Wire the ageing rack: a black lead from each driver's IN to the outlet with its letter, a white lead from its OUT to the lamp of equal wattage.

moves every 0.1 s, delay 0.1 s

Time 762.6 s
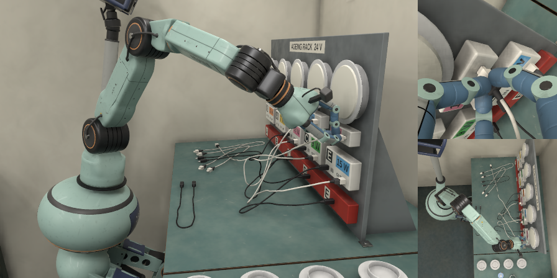C517 R569554423578562510439579493003t500496640i512503644m488502644e460497477

R508503501i473489480
R510503501m528490479
R510503501i472489480
R510503501
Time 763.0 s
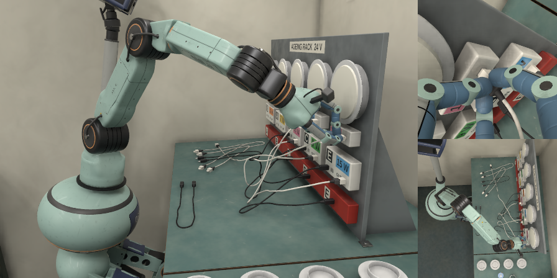C517 R570554423578562510439579493002t500497640i512503644m488503644e461497477

R510504502t500508495i474489481m526489481
hold
hold
R505502501t500507496i475490483m525490483
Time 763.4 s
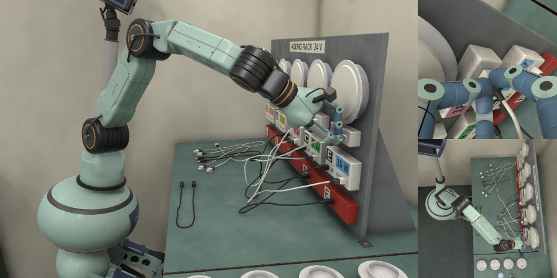C517 R571554423578561509439579493002t500497639i512503644m488503644e461498477

R503502500t500506497i476490484m524490484
R501501500t500505497i477491485m523491485
R500501500
R500501500i478492486m522492486
